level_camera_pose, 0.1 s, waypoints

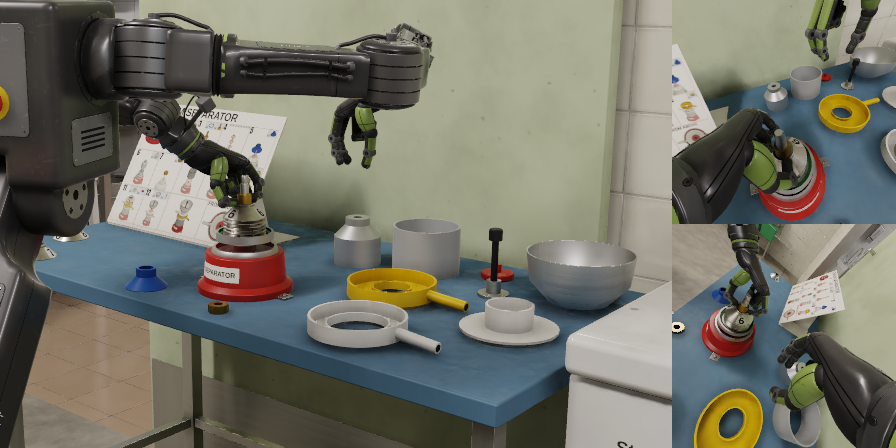R 35 286 1773, 0 100 -1, -69 0 72, 38, tips 15 20 124, 24 74 125, 6 73 125, -10 40 66, -21 39 59. L -155 375 1778, 38 88 -30, -63 1 -78, 17, tips 17 -24 106, 17 -69 108, 7 -44 65, -10 -43 57, -21 -42 52. Base. Camera 524, 0 22 98, 100 -1 0
R509572693500600499431500572038t500500500i500500500m500500500r500500500l500500500 L461594695538588470437501422017t500500500i500500500m500500500r500500500l500500500 B500500500

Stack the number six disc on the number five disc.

L461594694538588470437501422003t499498498i500505498l500501499
